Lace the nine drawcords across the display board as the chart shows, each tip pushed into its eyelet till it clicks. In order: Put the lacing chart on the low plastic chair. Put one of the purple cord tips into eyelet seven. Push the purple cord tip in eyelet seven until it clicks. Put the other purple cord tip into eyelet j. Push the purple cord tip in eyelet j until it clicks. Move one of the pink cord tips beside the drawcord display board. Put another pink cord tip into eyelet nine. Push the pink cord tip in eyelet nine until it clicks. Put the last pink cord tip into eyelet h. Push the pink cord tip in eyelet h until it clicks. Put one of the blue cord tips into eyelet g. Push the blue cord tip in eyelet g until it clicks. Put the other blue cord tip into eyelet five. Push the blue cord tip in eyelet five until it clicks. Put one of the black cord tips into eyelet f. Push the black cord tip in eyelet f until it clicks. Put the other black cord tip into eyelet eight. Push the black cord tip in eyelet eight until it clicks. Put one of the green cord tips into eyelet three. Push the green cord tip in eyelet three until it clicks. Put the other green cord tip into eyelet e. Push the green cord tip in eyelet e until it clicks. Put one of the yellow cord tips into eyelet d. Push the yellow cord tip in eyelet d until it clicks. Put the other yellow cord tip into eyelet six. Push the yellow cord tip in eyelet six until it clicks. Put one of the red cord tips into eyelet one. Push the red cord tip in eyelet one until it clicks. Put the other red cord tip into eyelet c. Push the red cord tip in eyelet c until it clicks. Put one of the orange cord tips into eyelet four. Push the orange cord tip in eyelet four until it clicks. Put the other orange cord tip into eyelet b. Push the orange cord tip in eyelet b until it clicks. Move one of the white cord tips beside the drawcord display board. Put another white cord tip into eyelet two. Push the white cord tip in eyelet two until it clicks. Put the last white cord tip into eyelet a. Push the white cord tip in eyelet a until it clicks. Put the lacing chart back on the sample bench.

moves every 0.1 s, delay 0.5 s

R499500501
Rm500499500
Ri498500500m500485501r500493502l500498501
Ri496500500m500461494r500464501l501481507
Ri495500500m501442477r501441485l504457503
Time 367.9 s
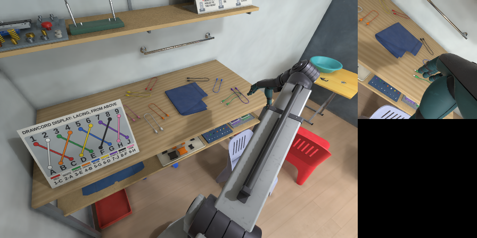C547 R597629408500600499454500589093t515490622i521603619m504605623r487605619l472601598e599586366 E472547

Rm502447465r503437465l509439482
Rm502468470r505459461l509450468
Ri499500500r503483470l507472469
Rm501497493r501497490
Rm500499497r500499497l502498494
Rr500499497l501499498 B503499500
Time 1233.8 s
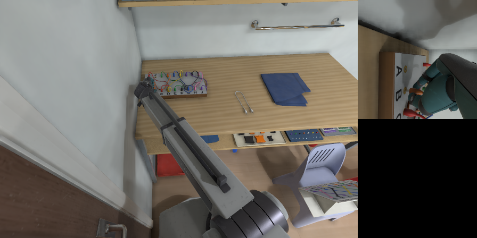C553 R462681443552573545437497578000t516540622i516563622m507533576r492529569l483531561e469638380 E495553

Rt504519491i504478494r499500498l500501499
Rt503521490m500500499
hold
hold
hold
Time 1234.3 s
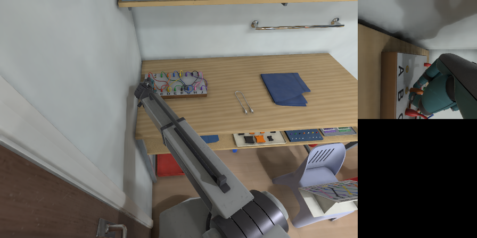C553 R462681443551573545437496578000t516542621i516564622m507533571r492529565l483530558e469639380 E495553

hold
R502501500t504525487i503474491
R502499500t503520491i502480494r500500499
Rt501507497i501493498
R501499501500500500500t499500500i501500500r500500501
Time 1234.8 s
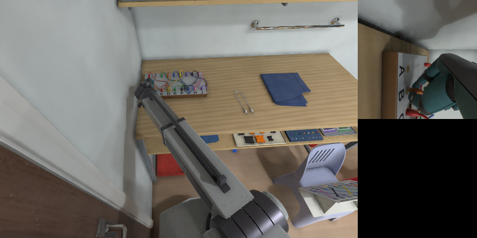C553 R462682443551573545437496578000t516542622i518563623m507533571r492529564l482531556e469639380 E495553

Rt499499500i501500500r499500500
Ri501500500r499500500
R501500500t500499499i501500500r500500499
Rt500497499i500502500m500500501r500500501l500500501
R500497501500500499500t500495499i500504500
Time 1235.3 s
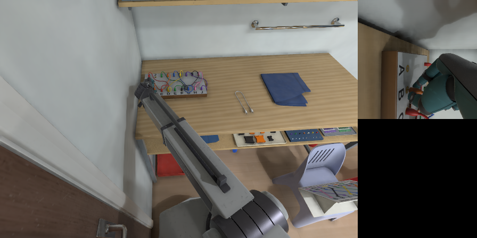C553 R463681443551573545437496578000t517541622i517564623m507533571r492529564l482531556e469639379 E495553

R500495502499500498500t500496500
R500494502499500498500t499496500i499501500m500501505r500500503l500500502
R500494502499500499500t499496501i498498500m500502509l500500507
R500496501499500499500i498497500m500502509r500499506l500500506
Ri499497500m500503506r500500506l500501509
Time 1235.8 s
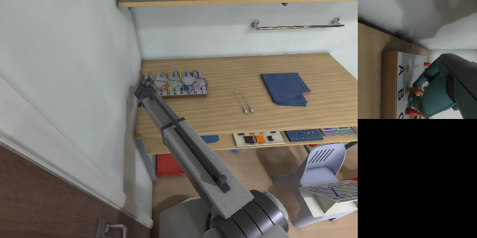C553 R462680443552572545437497578000t516536621i517568623m507533571r492529565l482531557e469638380 E495553

Rt500498500i500497500m500501503r500500505l500501505
Rt500502500i500499500m500502506r499503507l500501507
R501500501t499505500i500497500
Rt500505500i501495499
Rt500504500
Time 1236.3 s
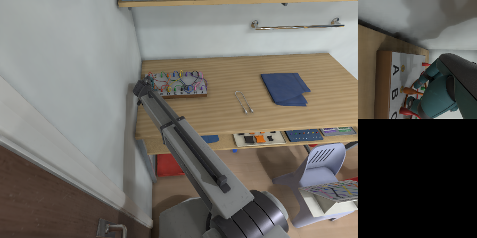C553 R462679444554572544437500578003t515532622i515566623m507535580r492529571l482531564e468636381 E495553

Rt500504500i500496499
Rt500504500i499503501
Rt500504500i499508501
Rt500505500
Rt500505500
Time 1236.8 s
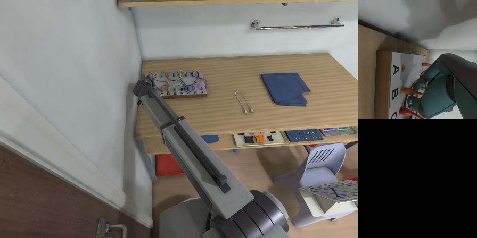C553 R462679444554572544437500578000t515537622i516561622m507537586r491532578l481532570e468636381 E495553

Rt501509496i501489498m500499499r500499498l501500499
Rt502519490i503477494m500498496r501499496l502499497
Rt503526485i505470490l502499496
Ri504476491m500498496r500499496l502499496
Rt503524487i504476491m500498496r500499496l502500496
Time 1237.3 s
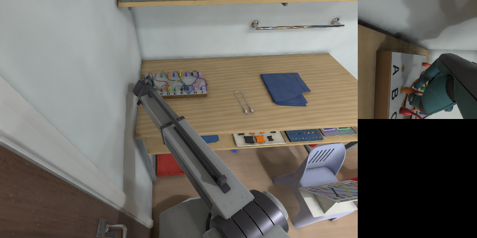C553 R462679444554572544437500578000t515540623i515568623m507537587r491532578l481532570e468636381 E495553

Rt502520490i503480493m500498496r500499496l501500496
Rt503522489i501478492m500498496r500499496l501499496
R502501500t503523488i502476491m500498496r500499496l501499496
R502501500t503524487m500498496r500499496l501500496
R501502500t503518492i503483495r500499496
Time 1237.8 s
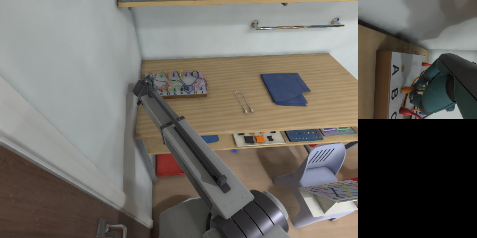C553 R462678444554572544437500578000t516544621i519560622m506537584r492530574l483531565e468636381 E495553

R501502500t502516494i502486496m501499496r500499496
R501503500t503519492i503483494r500500496l500500498
Rt503522490i503480493m501499496r500500496
R502504501t504525488i504477491m500499496
R502505501t505526486i505474490r500500497l500501500
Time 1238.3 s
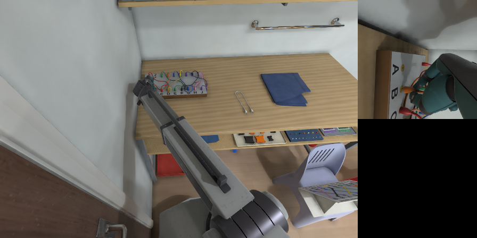C553 R462679444554572544437499578000t515543621i516560622m506536582r492529569l484530559e468636381 E495553

R502506501t505526486m500499496
R502507501m500499496
R502507501m500499496
R502508500
R502508500
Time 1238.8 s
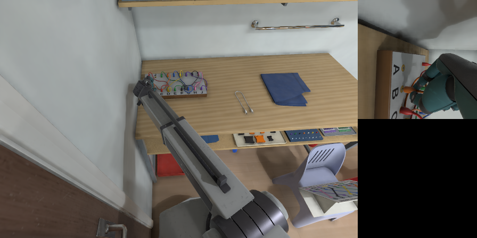C553 R462677442554572544438499578000t514544621i516560622m506537580r492528565l483530556e467635379 E495553

R503509501
R503510501
hold
hold
R503507501
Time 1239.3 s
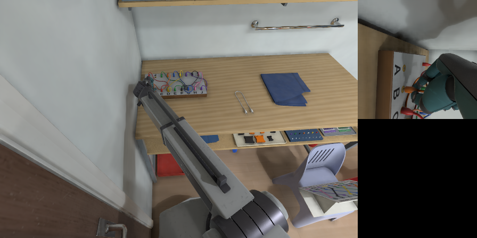C553 R462678443554572544438499578000t512545621i516562622m506537578r492528564l483531556e467636379 E495553

R503506501
R502506500
hold
R502506499
R503506499
R504506500
R504506501
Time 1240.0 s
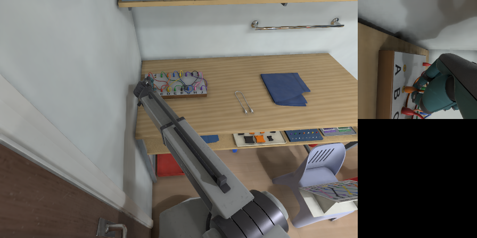C553 R462678443554572544438499578000t512546620i516562622m506537577r492528564l483531556e467636380 E495553

R504506502
hold
R502507501m501499497
R501507500
R501505500
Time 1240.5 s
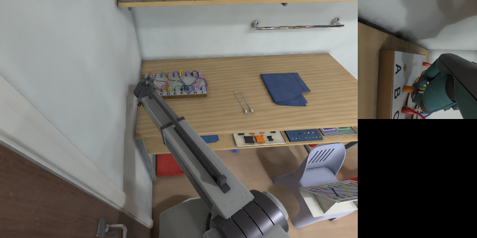C553 R462678442554572544438499578000t513546620i516562622m506537577r492528564l483531556e467636379 E495553

hold
R502505500
hold
hold
R501502500t505521489i505474491m500499499r499501500l500500502
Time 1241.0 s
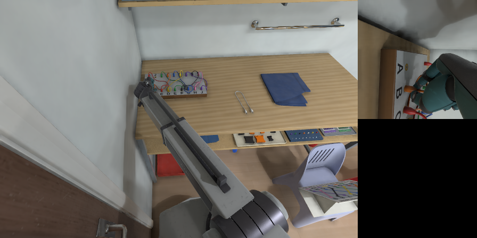C553 R463681443554572545437499578000t513546621i516562622m507537576r492528564l483531556e469638380 E495553

R501500500t503507496i502485496m500498504r500500503l500501504
Rt502491500i501498499m500499508r499502509l500501511
R501500500t501486501i500503500m500500507l500500509
R500495498t501486501
R499489496m499501505r500501503l500500503
R500481495500499500500t500497500r500501503l500501502
R505476493499497501500m500500503r500501503l500501502
R522478492497493503500t500501500l500501502
R539482493495490504500r500500502l500500504
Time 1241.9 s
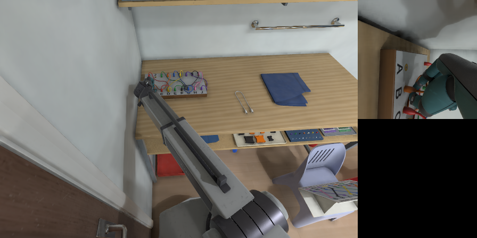C553 R463680443554572544437500578000t515536621i516564622m507536582r491530573l482532565e469637380 E495553

R550489493495489504500r500500501l500500503
R554495493495488504500
R555497493494488504500
R555497492494489503500
R555498491494489503500
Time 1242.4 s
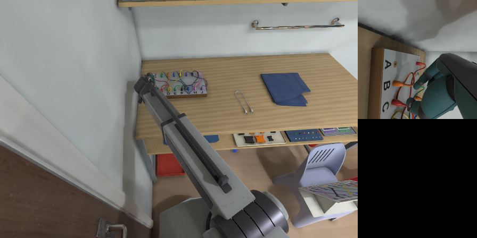C553 R469670439548575546431500573004t515531622i516564622m506536587r491531577l482532568e481626376 E495553

R554498490494489503500
R554498490494489502500
R554499490494489502500
R553499490493489502500
R553498489493490501500
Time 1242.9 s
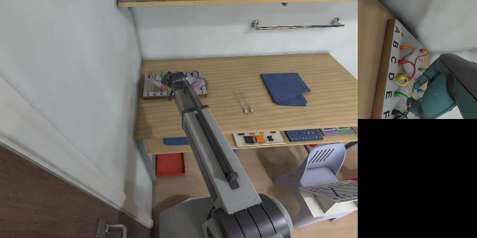C553 R497667435533582547417502556004t515531622i516564622m507536587r491531578l482532570e515621374 E495553

R553498489493490501500
R553499488493489500500
R553499488492489500500
R553499488492490500500
R553499487493490499500
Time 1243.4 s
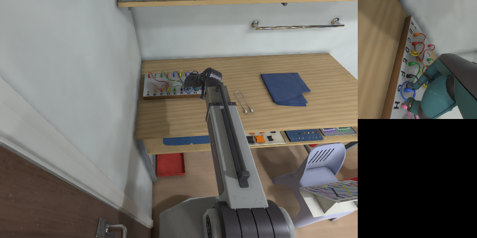C553 R525666428519588543407502536004t515531622i516564622m507536587r491531578l482532570e545618375 E495553

R553499486493489499500
R552499485492489499500
R551499484492490499500
R550500482492490498500
R549501481492489498500
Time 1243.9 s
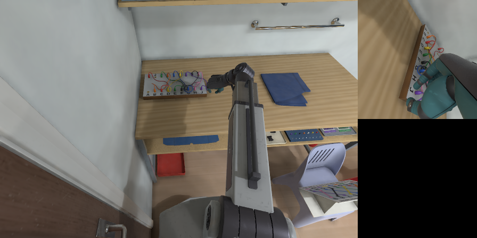C553 R553665421509593536401504516004t515531622i516564622m507536587r491531578l482532570e573615378 E495553

R546506481492490498500
R542512482493491497500
R530520488495494498500
R517525495496497498500
R507522499
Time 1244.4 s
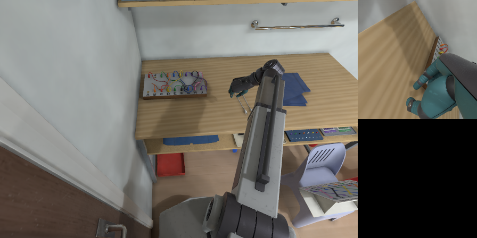C553 R580664411504596526400505495004t515531622i516564622m507536587r491531578l482532570e598613380 E495553

R502515501
R500508501
hold
hold
R500500501
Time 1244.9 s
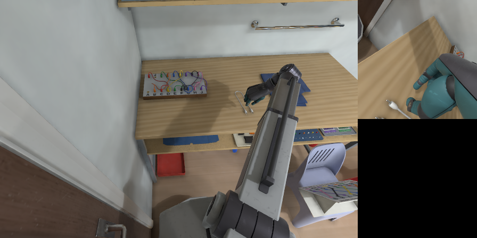C553 R597673404503598519402506483004t515531622i516564622m507536587r491531578l482532570e609621381 E495553

hold
hold
hold
R499500501
hold
hold
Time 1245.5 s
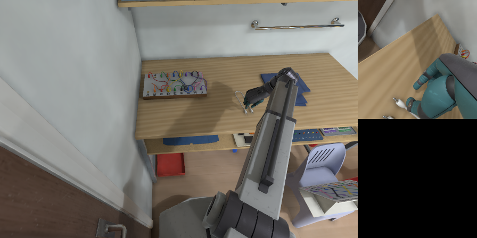C553 R597675404504598518402507483004t515531622i516564622m507536587r491531578l482532570e609622381 E495553

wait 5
R500502501
R500507503
R501513506500499500500
R502520509
R502525511
R502524509
R502519507
